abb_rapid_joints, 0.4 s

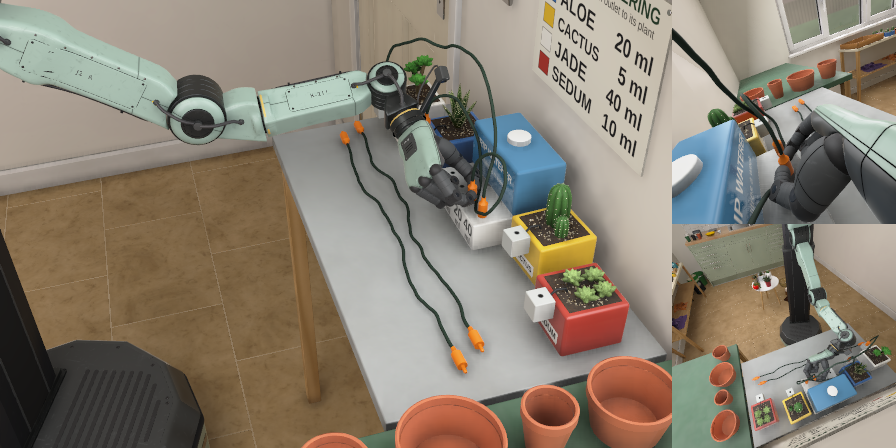R joints -15 49 47 -59 -78 141, 887 5 66, 77 -20 -60, -25 -97 1, 2, tips 24 41 128, 24 69 131, 8 54 76, -14 52 67. Torso joints 532. Camera 792 -1160 907, -10 79 -61, 99 9 -5
MoveAbsJ [-15.0,48.9,47.1,-59.2,-78.2,141.5], vmax, fine, tool0;
g_MoveTo 1.6;
Set_thumb [23.5,40.8,128.1];
Set_index [24.3,69.1,130.9];
Set_middle [8.4,53.9,75.5];
Set_ring [-14.3,52.3,67.5];
Set_torso [531.7];

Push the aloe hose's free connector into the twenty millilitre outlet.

MoveAbsJ [-15.0,49.6,43.4,-59.4,-77.0,143.5], vmax, fine, tool0;
g_MoveTo 0.0;
Set_thumb [25.6,62.5,117.3];
Set_index [29.2,48.1,118.0];
Set_middle [8.4,53.9,75.4];
